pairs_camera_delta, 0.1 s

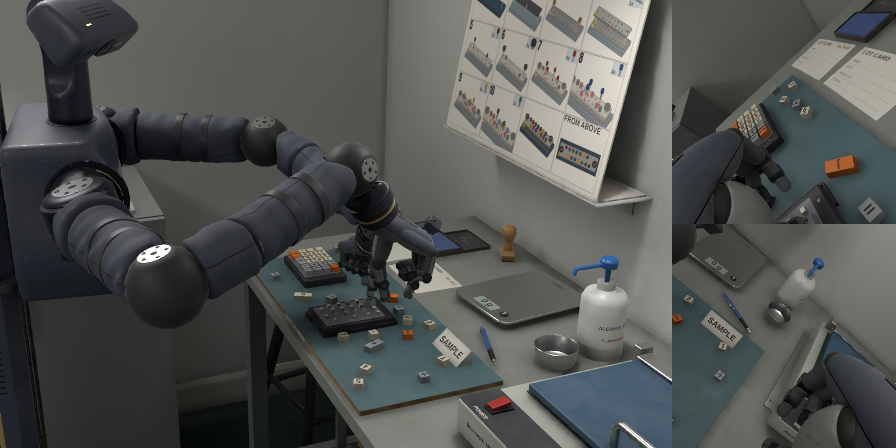R 90 98 1320, -9 94 33, 90 -7 43, 12, tips 15 28 124, 15 66 126, 6 43 74, -10 40 66, -21 39 60. L 60 116 1708, -4 88 48, 24 47 -85, 14, tips 15 -26 124, 15 -67 125, 6 -44 74, -10 -40 66, -21 -39 59. Base. Camera 793, 1 -93 -36

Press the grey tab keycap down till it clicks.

R: position x=+0 y=+0 z=+0 grip=-1 thumb thumb_x=+0 thumb_y=+0 thumb_z=+0 index index_x=+0 index_y=+0 index_z=+0 middle middle_x=+0 middle_y=+0 middle_z=+0 ring ring_x=+0 ring_y=+0 ring_z=+0 little little_x=+0 little_y=+0 little_z=+0 | L: position x=-1 y=+1 z=+6 rotation rx=+0.3 ry=+1.7 rz=+1.1 thumb thumb_x=+0 thumb_y=+0 thumb_z=+0 index index_x=-1 index_y=+0 index_z=+0 middle middle_x=+0 middle_y=+0 middle_z=-1 ring ring_x=+0 ring_y=+0 ring_z=+0 little little_x=-1 little_y=+0 little_z=-1 | base forward=+0 left=+0 turn_left=+0.0
